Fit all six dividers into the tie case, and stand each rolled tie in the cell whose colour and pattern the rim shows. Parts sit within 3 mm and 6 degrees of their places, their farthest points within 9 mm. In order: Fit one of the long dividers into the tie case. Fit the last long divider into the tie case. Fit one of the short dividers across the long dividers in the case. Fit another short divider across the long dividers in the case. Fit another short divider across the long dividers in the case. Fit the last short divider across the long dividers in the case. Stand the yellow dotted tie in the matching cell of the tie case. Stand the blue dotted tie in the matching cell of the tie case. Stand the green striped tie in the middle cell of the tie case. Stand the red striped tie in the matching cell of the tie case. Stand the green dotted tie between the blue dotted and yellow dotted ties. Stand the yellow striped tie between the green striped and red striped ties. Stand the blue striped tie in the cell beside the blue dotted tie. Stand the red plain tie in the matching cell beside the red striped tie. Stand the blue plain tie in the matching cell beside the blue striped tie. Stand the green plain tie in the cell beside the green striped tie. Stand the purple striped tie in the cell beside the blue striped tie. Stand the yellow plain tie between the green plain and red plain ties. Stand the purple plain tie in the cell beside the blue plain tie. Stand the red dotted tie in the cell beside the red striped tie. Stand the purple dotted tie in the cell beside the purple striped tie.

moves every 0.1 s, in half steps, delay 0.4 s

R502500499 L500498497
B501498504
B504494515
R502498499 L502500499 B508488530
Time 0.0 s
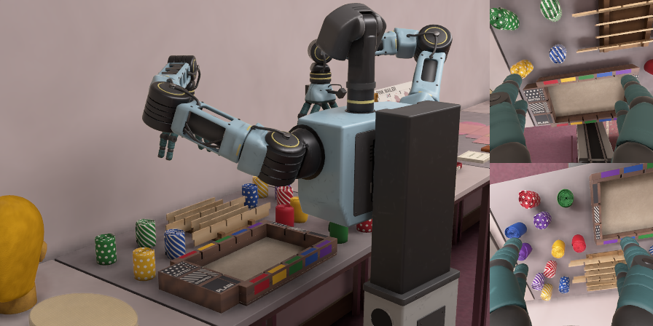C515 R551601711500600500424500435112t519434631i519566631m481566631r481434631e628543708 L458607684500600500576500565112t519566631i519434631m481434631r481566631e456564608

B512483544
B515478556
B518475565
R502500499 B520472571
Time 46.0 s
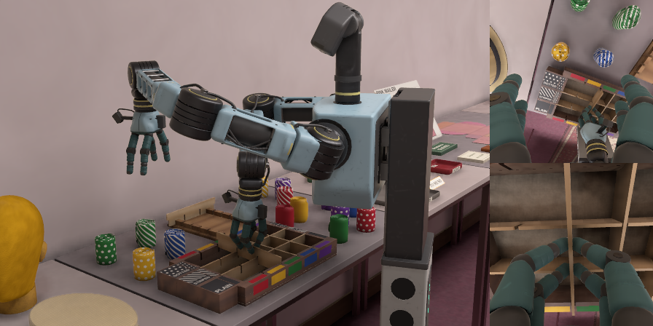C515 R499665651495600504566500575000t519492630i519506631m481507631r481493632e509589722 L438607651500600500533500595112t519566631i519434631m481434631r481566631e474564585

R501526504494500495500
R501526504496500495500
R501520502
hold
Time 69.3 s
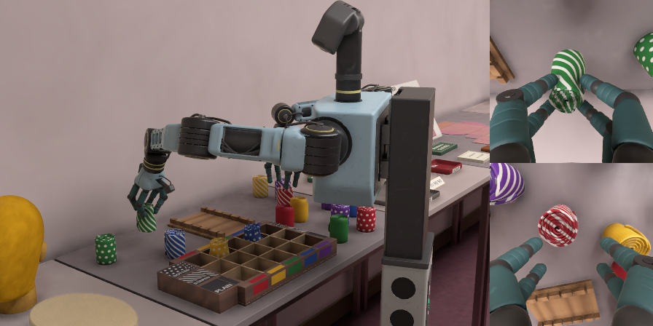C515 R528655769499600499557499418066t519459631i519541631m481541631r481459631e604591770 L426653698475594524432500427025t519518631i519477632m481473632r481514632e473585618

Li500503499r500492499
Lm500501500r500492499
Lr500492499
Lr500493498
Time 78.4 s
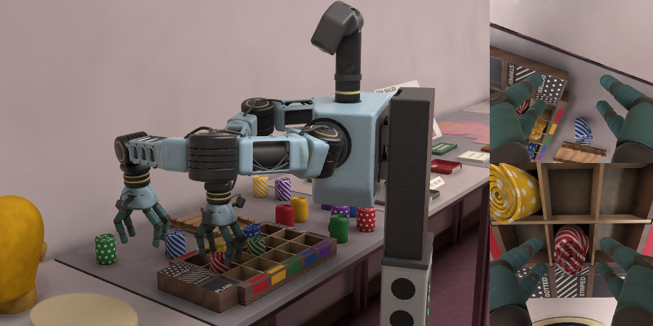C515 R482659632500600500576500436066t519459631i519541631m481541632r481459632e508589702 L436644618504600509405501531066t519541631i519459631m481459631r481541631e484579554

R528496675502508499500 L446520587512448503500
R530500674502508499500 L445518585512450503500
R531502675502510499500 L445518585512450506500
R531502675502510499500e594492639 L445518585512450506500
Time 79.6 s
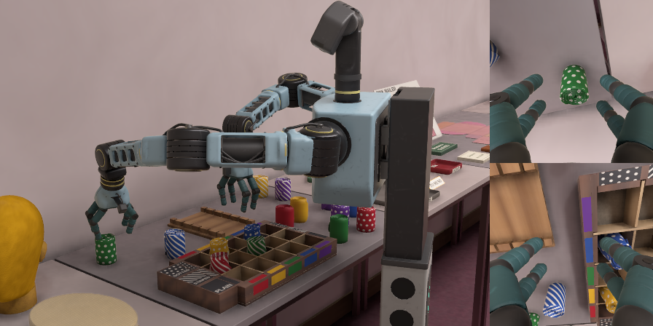C515 R493651705499600499568500427066t519459631i519541631m481541632r481459632e537580763 L409654660486596525413501450066t519541631i519459631m481459631r481541631e469584590

R530502676502508499500
R530504676502508499500 L497500502
R531502675502510499500
R531502675503510500500
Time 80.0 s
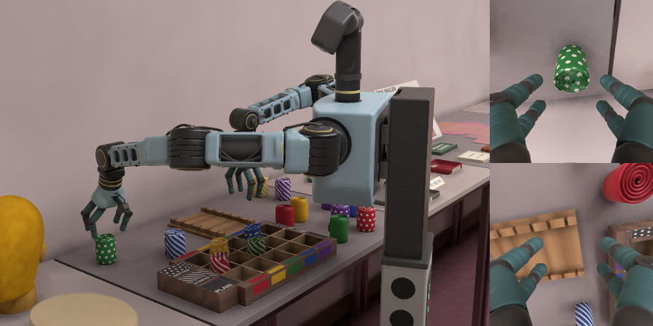C515 R498652733499600499564500423066t519459631i519541631m481541632r481459632e559582774 L404655668479594526423501436066t519541631i519459631m481459631r481541631e469587601

R530502674503510500500
R530504674504510499500
R530502674503508498500e506498498
R528506665503508498500e489496499
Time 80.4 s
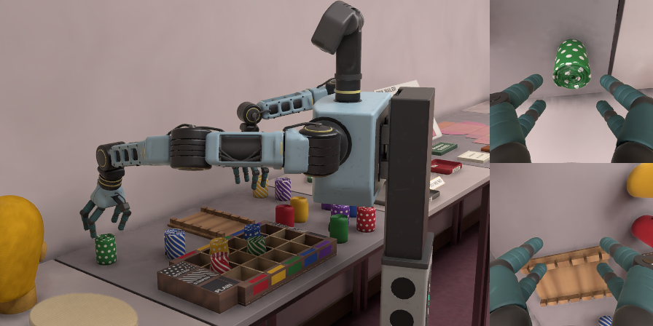C515 R502652762500600499560499420066t519459631i519541631m481541632r481459632e576586776 L403656670478594525425500434066t519541631i519459631m481459631r481541631e470588604

R527510650503508500500e477496500
R522520624e473500501
R519526597503506500500e470502500
R512522559
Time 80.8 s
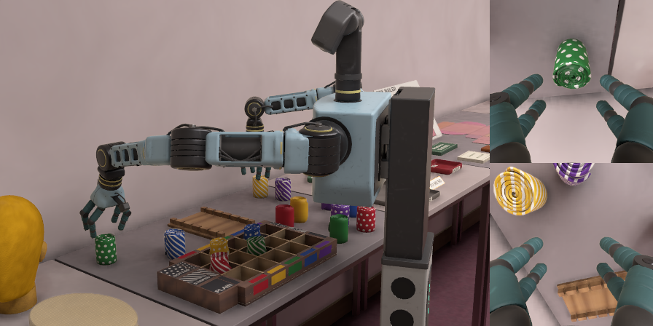C515 R506653790500600499556499417066t519459631i519541631m481541632r481459632e582587776 L403656670478594525425500434066t519541631i519459631m481459631r481541631e470588604

R508514530
hold
R504500502503500500500
hold
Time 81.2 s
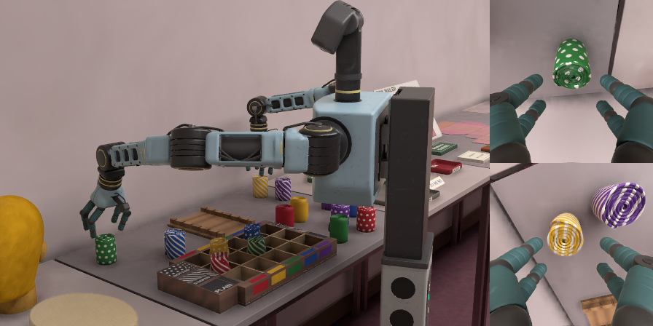C515 R510656809500600498553499416066t519459631i519541631m481541632r481459632e578587776 L403656670478594525425500434066t519541631i519459631m481459631r481541631e470588604

R502498499
hold
hold
R501498494 L502500493
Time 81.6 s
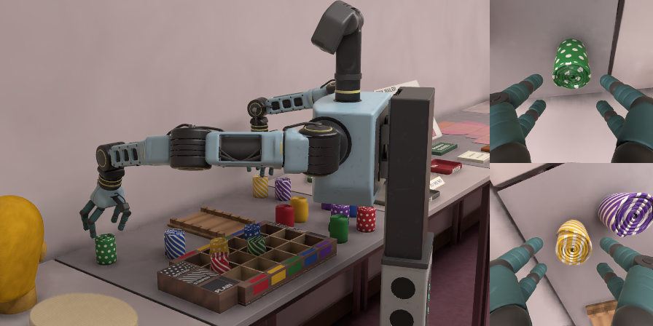C515 R510657812500600499553500415066t519459631i519541631m481541632r481459632e577587776 L402656670478594525425500434066t519541631i519459631m481459631r481541631e470588604

R500498493
hold
L502498496
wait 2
R502518496t500504500i500495500m500496500r500504500 L502524499t500495500i500505500m500505500r500495500
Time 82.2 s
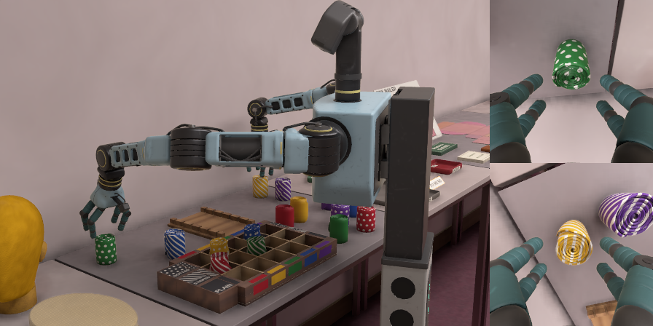C515 R510657812500600500553500415066t519459631i519541631m481541632r481459632e577587776 L403656669478594525425500434066t519541631i519459631m481459631r481541631e470588603

R504538495 L502548499
R504548495t500504500i500495500 L502558499t500495500i500505500m500505500r500495500
R502542496t500505500i500495500m500496500r500505500 L502550499t500495500i500505500m500505500r500495500
R502528496t500505500i500495500m500496500r500505500 L502530496t500495500i500505500m500505500r500495500
Rt500505500i500495500m500496500 Lt500495500i500505500m500505500r500495500
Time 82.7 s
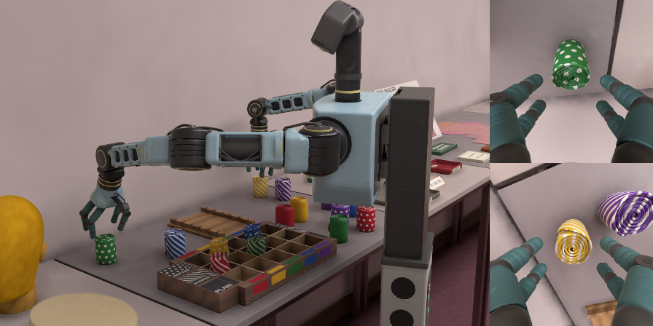C515 R510658811500600500553500415065t519460631i519541631m481541632r481460632e577587776 L402656669478594525425500434065t519540631i519459631m481459631r481541631e470588603

Rt500505500i500495500m500495500r500505500 Lt500495500i500505500m500505500r500495500
Rt500505500i500495500m500495500r500505500 Lt500495500i500505500m500505500r500495500
Rt500505500i500495500m500494500r500505500 Lt500495500i500505500m500505500r500495500
Rt500506500i500495500m500494500r500506500 Lt500495500i500505500m500505500r500495500
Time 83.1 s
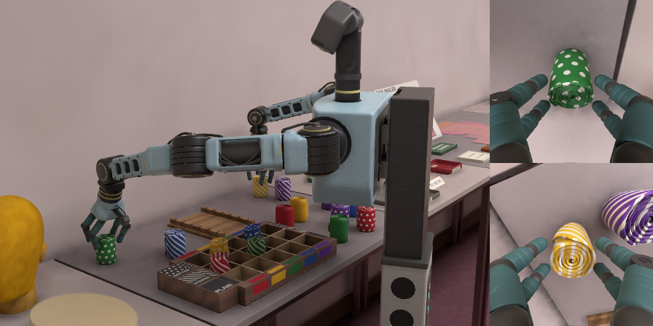C515 R510665811500600500553500415053t519466631i519535631m481536632r481465632e575588776 L402665670478594525425500434052t519534631i519465631m481465631r481535631e470593606

Rt500506500i500495500m500494500r500506500 Lt500495500i500505500m500505500r500495500
Rt500506500i500495500m500494500r500506500 Lt500495500i500505500m500505500r500495500
Rt500506499i500495499m500493499r500506499 Lt500495500i500505500m500505500r500495500
R502494499t500506499i500494499m500493499r500507499 L502496499t500495500i500506500m500506500r500495500
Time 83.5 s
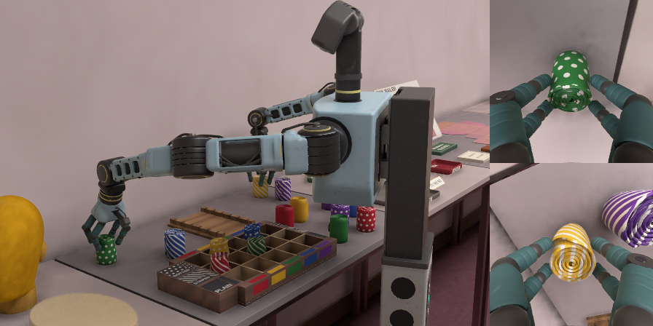C515 R510666811500600500553500415043t519471631i519530631m481531632r481470632e575589776 L402665669478594525425500434043t519529631i519470631m481470631r481530631e470593605

R502480499t500506499m500493499r500507499 L502482499t500494500m500506500r500495500
R500460497t500505500i500495500 L502462499t500494500i500506500m500506500r500495500
R502436496t500505500i500495500m500494500r500506500 L502436496t500493499i500507499m500506499r500494499
R504422495t500505500i500495500m500494500r500506500 L504422495t500493499i500507499m500507499r500494499
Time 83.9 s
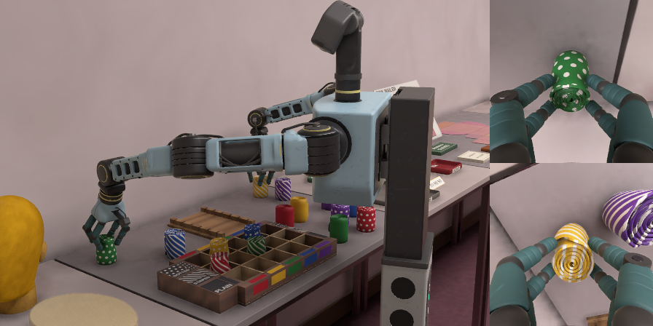C515 R510666811500600500553500415034t519477632i519527631m481526632r481475632e575589776 L402665669478594525425500434036t519524631i519473631m481474631r481526631e470593605

R505436496t500506500i500494500m500493500r500506500 L504436495t500493499i500507499m500507499r500494499
R502460496t500507499i500494499m500492499r500507499 L505462496t500498499i500507499
Rt500507499i500493499m500492499r500508499 Li500507499m500507499r500495500
Rt500503499i500493499m500491499r500508499 Li500502499r500495500
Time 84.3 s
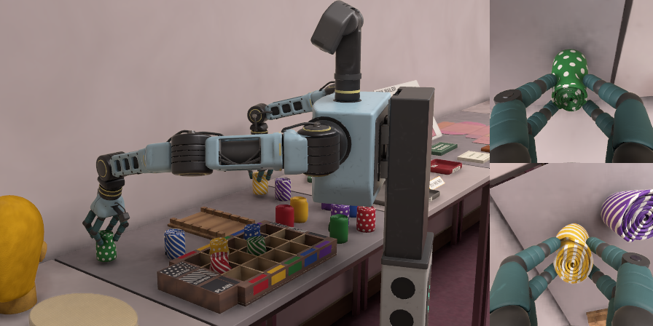C515 R510661811500600500553500415028t519480632i519524631m481523632r481478632e577588776 L402661670478594525425500434029t519521632i519475632m481478632r481522631e470590605

Rm500496499r500508499 Lm500507499r500494500
Rt500503499i500497499m500495498r500504498 Lt500498499m500507499r500493499
R503498498t500507498i500493498m500490497r500509497 Lm500507499r500493499
Lt500499500m500503499r500492499
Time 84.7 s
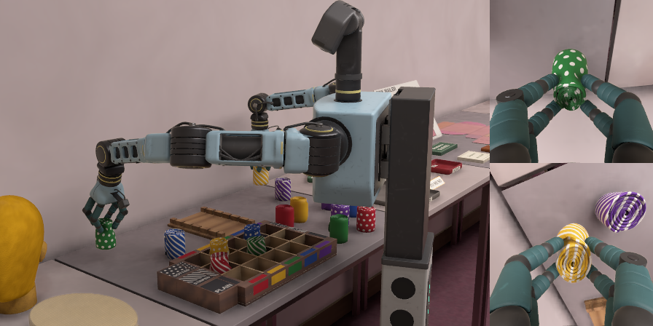C515 R510653811500600500553500415023t519484632i519523632m481520632r481481632e578587776 L402653669478594525425500434026t519520632i519478632m481481632r481519631e469586603

Rm500490497r500508497 Lt500498499i500504499m500505498r500495498
Lt500496499i500507498m500509497r500492497
L512484499501504502500
L529458498501512502500t500496499i500507498
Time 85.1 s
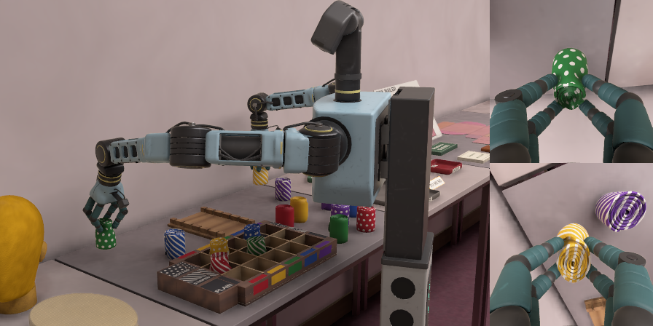C515 R510653811500600500553500415021t519484632i519522632m481520632r481483632e578586776 L402653669478594525425500434028t519520631i519476632m481483632r481517632e469586603

L560440496500526500500
L600440496500544500500
L632452497500560500500
Ri500493498 L652468497500570500500
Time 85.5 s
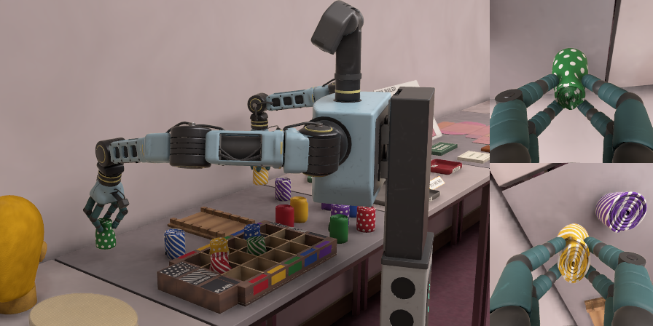C515 R510653811500600500553500415020t519486632i519522632m481518632r481484632e578587776 L403653669478594526424500435025t519519631i519478631m481483632r481516632e469586602

L660480495500574497500
L663486496500576497500e512488443
L664488497500576497500
L664488497499578498500
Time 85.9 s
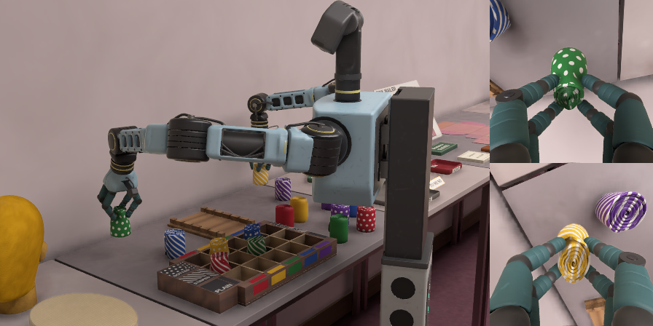C515 R510653811500600500553500415019t519486632i519522632m481518632r481484632e578587776 L415644670482594530413499451024t519519631i519479631m481483632r481516632e470579591

L666490499499578498500
L664490497499578498500
L664494497500576497500
L663502498500576497500e497502510
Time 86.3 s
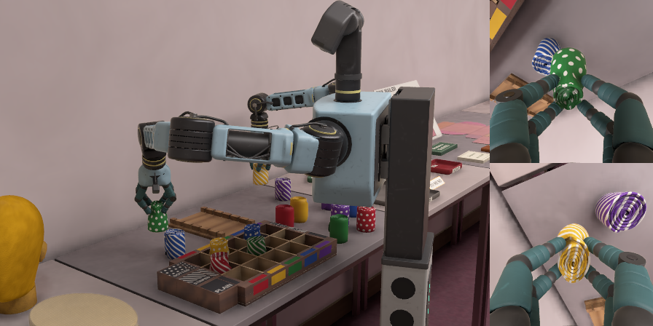C515 R510653811500600500553500415019t519486632i519521632m481518632r481484632e578587776 L441641669495594534401499489024t519519631i519479631m481483632r481516632e472577580

L648526499500570497500e493506520
L623560499499558498500
L584588498499540498500
L548602496
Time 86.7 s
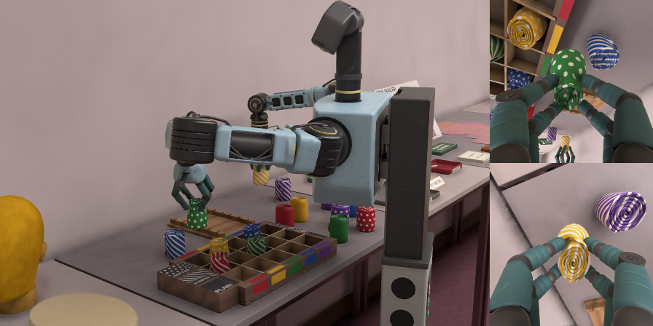C515 R510653811500600500553500415019t519486632i519521632m481518632r481484632e578587776 L468640669509594533405498531024t519519631i519479631m481483632r481516632e473576576

L522598496
L509582495
L505558496
L502534496500500500500
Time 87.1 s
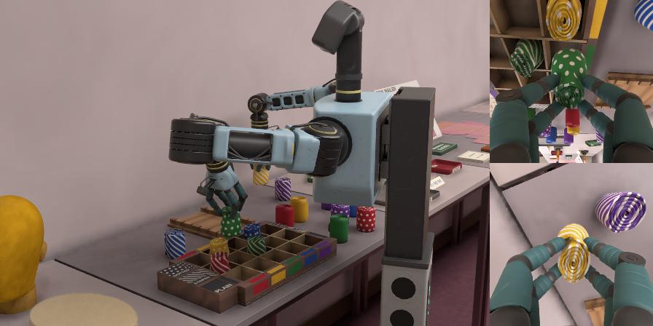C515 R510653811500600500553500415019t519486632i519521632m481518632r481484632e578587776 L488647669520594527421499561024t519519631i519479631m481484632r481516632e472578580

hold
L500504497
hold
hold
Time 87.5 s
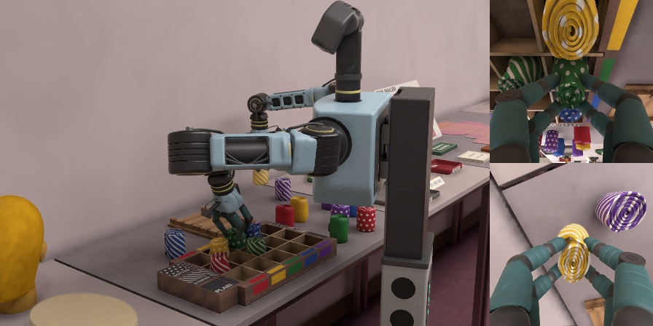C515 R510653811500600500553500415019t519486632i519521632m481518632r481484632e578587776 L491661669522594526423500564024t519519631i519479631m481484632r481516632e470585582

R497492460500498500500 Lm500507497r500494498
R493488422500496500500 L502496499t500503500i500499500m500500499r500501499
R489482377500494500500 Lt500514501i500488501m500486500r500515500
R487480351500492500500 Lt500521500i500481500m500477499r500524499
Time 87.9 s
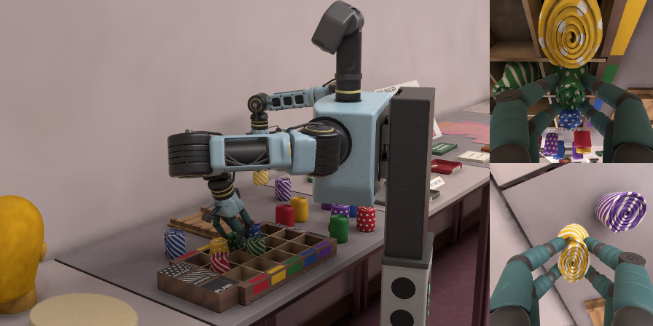C515 R510653811500600500553500415019t519486632i519521632m481518632r481484632e578587776 L491663669522594526423500564024t519519631i519479631m481484632r481516632e470586583

R486478334500492500500 Lt500519500i500481500m500477499r500523499
R486478327500490500500 L500494497t500511499i500488499m500485499
R486480324497490500500e484490499 L500484497r500507500
R486480324497490500500e469482499 L500468497i500498500r500502500
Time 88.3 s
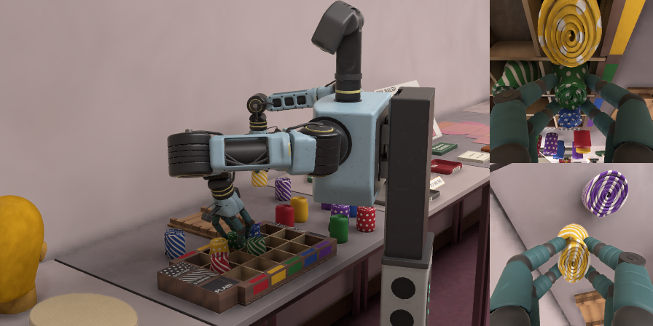C515 R509652799500600500555500416019t519486632i519521632m481518632r481484632e581587776 L491663669522594526423500564036t519526632i519474631m481477632r481523632e470586583

R486478324497492500500 L501448494
R487478326497492500500 L497434490
R487478326499490498500 L483434468497502502500
R486478324497490500500 L466442440492504506500
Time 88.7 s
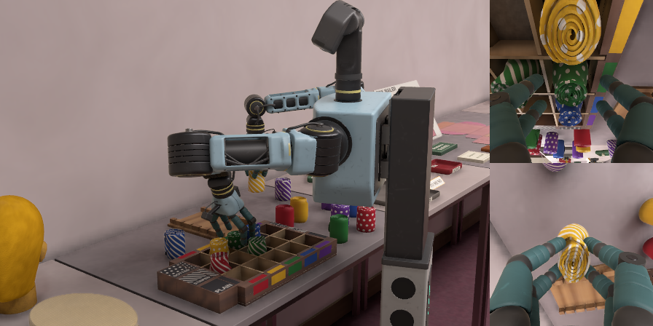C515 R506649772500600501559501419019t519486632i519521632m481518632r481484632e583587776 L491662669522594526423500564066t519541631i519459631m481459631r481541631e470586583

R486480324497490500500 L451456417489506509500
R486480321497490500500e377466468 L444466404487506510500e529476430
R488480323497490500500e368460453 L442474398486506511500
R486478324497490500500e361464438 L441478397486506511500
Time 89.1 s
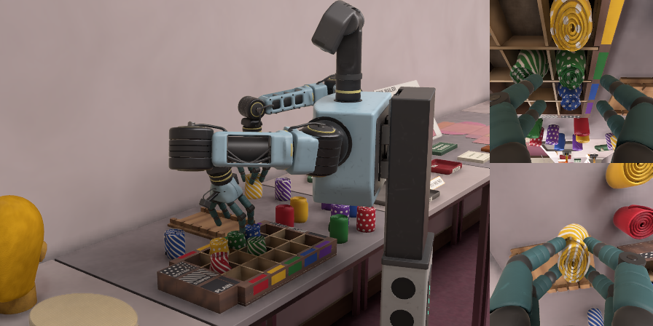C515 R503645744500600501563501422019t519486632i519521632m481518632r481484632e574583776 L489652667521594525424499565066t519541631i519459631m481459631r481541631e471582580

R487478326497490500500e362468422 L441480397485506514500
R489478325497492500500e365470407 L441480397485506514500
R488480323497492500500 L441482397485506514500
R488480323497492500500 L441480397484506512500
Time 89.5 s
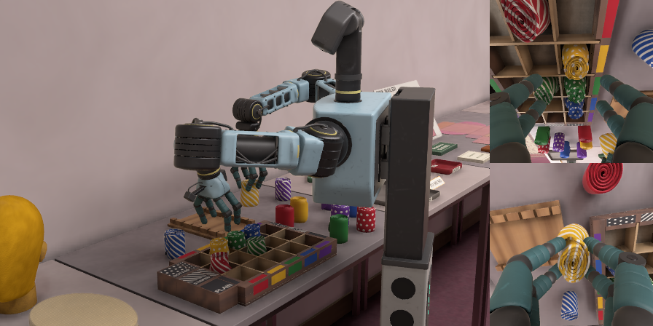C515 R500642717500600501567501426019t519486632i519521632m481518632r481484632e555578772 L480646652516597519426499567066t519541631i519459631m481459631r481541631e476578568

R486480324497490500500 L442482401486506511500
R487482326497490500500 L445482406486506511500
R487494326497490500500 L451484417489506511500
R489512332498490501500 L456486426489504511500
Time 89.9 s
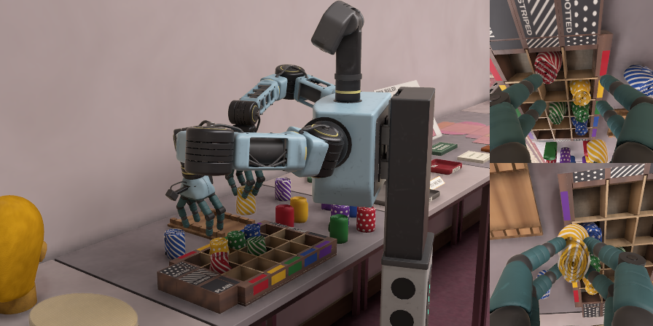C515 R497639689500600501571501429019t519486632i519521632m481518632r481484632e533573758 L470643635510599511428499569066t519541631i519459631m481459631r481541631e482577557

R494554364 L463488435490504510500
R496594402497494502500 L470490448490502507500
R499618446 L482492466494502505500
R500618477
